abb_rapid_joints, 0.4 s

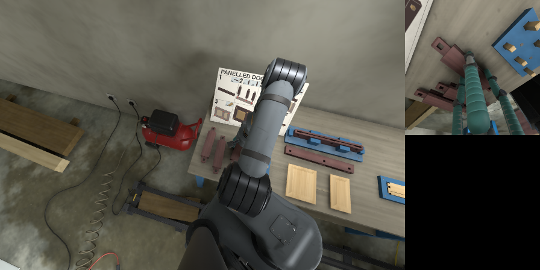R joints -80 68 67 121 0 -9 5, 361 213 837, -1 0 -100, 20 -98 -1, 65. Torso joints 910. Base. Camera -11 202 1720, 33 23 -91, 57 -82 0
MoveAbsJ [-79.8,68.0,66.8,121.1,-0.3,-8.8,4.7], vmax, fine, tool0;
g_MoveTo 64.6;
Set_torso [910.0];
Set_base [0.0,0.0,0.0];

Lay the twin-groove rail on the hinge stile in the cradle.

MoveAbsJ [-79.8,68.0,65.9,121.7,-0.3,-8.5,4.6], vmax, fine, tool0;
g_MoveTo 50.0;
